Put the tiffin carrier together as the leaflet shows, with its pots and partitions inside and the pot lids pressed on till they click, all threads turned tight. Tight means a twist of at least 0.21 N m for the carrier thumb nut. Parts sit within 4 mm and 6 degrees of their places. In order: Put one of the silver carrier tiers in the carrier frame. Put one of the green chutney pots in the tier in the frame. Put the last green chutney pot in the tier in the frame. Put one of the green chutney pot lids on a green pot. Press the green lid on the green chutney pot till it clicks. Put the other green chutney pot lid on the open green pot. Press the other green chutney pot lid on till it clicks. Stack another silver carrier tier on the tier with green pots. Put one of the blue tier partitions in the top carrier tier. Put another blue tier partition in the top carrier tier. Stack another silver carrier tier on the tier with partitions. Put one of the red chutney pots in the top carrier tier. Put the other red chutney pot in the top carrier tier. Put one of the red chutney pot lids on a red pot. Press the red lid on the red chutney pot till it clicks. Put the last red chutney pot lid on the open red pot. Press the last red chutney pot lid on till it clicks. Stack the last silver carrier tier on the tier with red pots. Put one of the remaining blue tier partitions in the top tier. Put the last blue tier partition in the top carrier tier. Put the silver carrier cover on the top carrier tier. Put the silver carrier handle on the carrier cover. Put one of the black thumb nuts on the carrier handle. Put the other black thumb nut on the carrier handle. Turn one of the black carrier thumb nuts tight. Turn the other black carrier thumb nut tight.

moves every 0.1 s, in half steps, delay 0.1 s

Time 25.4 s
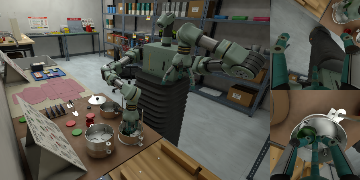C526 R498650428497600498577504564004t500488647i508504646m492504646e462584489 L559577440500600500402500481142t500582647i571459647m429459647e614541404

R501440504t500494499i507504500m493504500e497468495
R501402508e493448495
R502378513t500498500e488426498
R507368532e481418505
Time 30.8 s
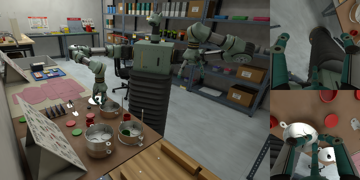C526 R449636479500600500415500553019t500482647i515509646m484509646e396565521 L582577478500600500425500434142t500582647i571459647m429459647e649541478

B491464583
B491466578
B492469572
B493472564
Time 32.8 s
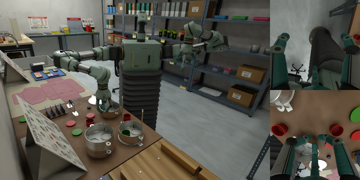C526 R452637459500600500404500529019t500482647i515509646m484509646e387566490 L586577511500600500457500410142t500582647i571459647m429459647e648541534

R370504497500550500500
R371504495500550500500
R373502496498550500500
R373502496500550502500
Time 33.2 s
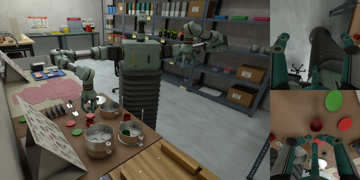C526 R430638458500600500416500555019t500482647i515509646m484509646e377567506 L585577511500600500457500410142t500582647i571459647m429459647e648541534

R370502497500550502500
R370502497500550502500
R370502497500550500500
R371502495500550500500
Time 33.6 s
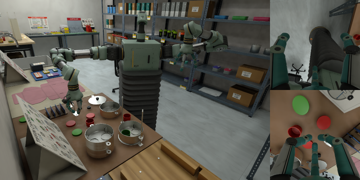C526 R409639457500600500435500576019t500482647i515509646m484509646e373568517 L585577511500600500457500410142t500582647i571459647m429459647e648541534

R373502496500548500500
R373502496500548502500
R372502498498550502500
R370502497500550502500
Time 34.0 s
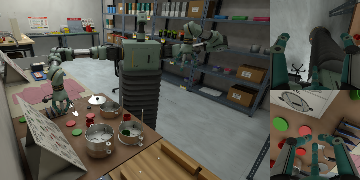C526 R388639456501600500458500591019t500482647i515509646m484509646e371568524 L585577511500600500457500410142t500582647i571459647m429459647e648541534

R372502498498550502500
R373502496500550502500
R375502496500550502500
R379502497500548502500
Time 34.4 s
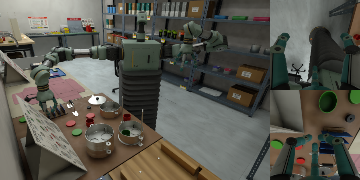C526 R367640455500600500486500599019t500482647i515509646m484509646e371568524 L585577511500600500457500410142t500582647i571459647m429459647e648541534

R391502497500542502500
R425500501500528502500
R459496501
hold
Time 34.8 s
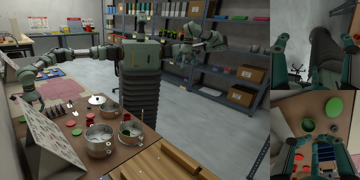C526 R350641454500600500508500600019t500482647i515509646m484509646e372569520 L585577511500600500457500410142t500582647i571459647m429459647e648541534

R500496502
hold
hold
R503516496
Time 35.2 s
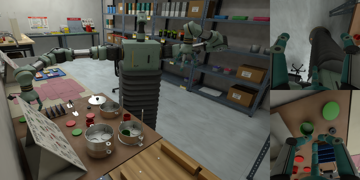C526 R350641454500600500509500600019t500482647i515509646m484509646e372569520 L585577511500600500457500410142t500582647i571459647m429459647e648541534

R501532492500502500500
R501550492
R501552494
R502548498498500500500
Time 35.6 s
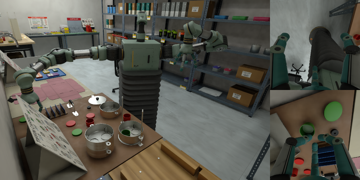C526 R349647453500600500509500600019t500482647i515509646m484509646e373570517 L585577511500600500457500410142t500582647i571459647m429459647e648541534

R502536500
R502520502
hold
hold
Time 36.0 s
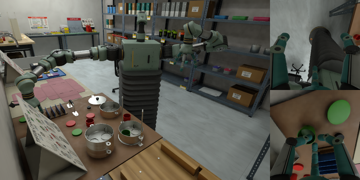C526 R350653452500600500509500600019t500482647i515509646m484509646e373572515 L585577511500600500457500410142t500582647i571459647m429459647e648541534

hold
hold
hold
R504496503
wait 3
Rt500504500i497499500m503499500
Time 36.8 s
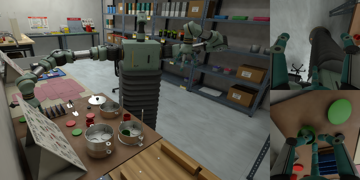C526 R350653452500600500509500600019t500483647i515509646m484509646e373572516 L585577511500600500457500410142t500582647i571459647m429459647e648541534

Rt500505500i496498500m504498500
Rt500505500
Rt500505500i496498500m504498500
Rt500505500i496498500m504498500
Rt500505500i496498500m504498500
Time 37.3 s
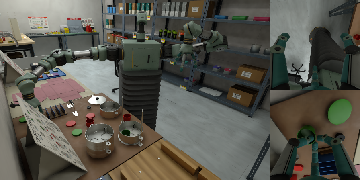C526 R350653452500600500509500600009t500489647i511507646m489506646e373572516 L585577511500600500457500410142t500582647i571459647m429459647e648541534

Rt500505500i496498500m504498500
Rt500501499i499499499m501499499
Rt500504497i496496497m505497497
Rt500507495i492494494m508494494
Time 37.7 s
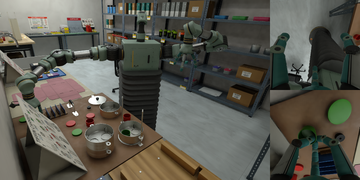C526 R350653452500600499509500600004t500491647i509506647m491506647e373572516 L585577511500600500457500410142t500582647i571459647m429459647e648541534

R502492502t500510495i490493494m510494494
R502472502
R504446503i492494495
R504410503t500508496m508494495
